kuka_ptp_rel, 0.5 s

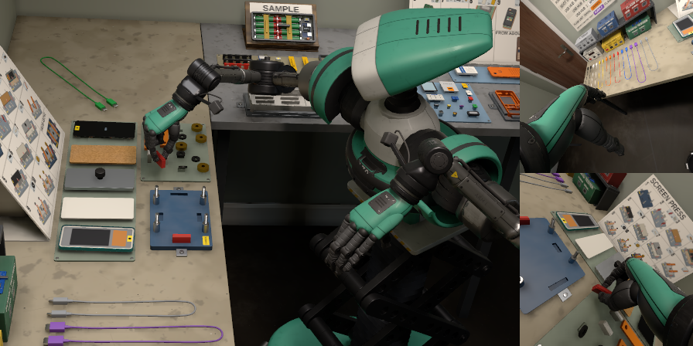R joints 25 65 1 125 56 -82 29, 502 -320 70, 5 -1 -100, 100 4 4, 0, tips 15 35 124, 16 56 125, 7 44 64, -10 42 58, -22 41 52. L joints 117 91 -61 127 95 -94 36, 399 327 257, 0 -1 -100, -100 1 0, 96, tips 15 12 123, 21 -106 124, 4 -106 125, -13 -107 122, -28 -104 102. Torso joints 173. Base. Camera 1198 1230 1247, -44 -69 -58, -88 47 10

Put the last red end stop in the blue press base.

R: PTP_REL {A1 1.31, A2 -0.87, A3 -0.27, A4 -2.60, A5 12.74, A6 3.77, A7 -20.00}
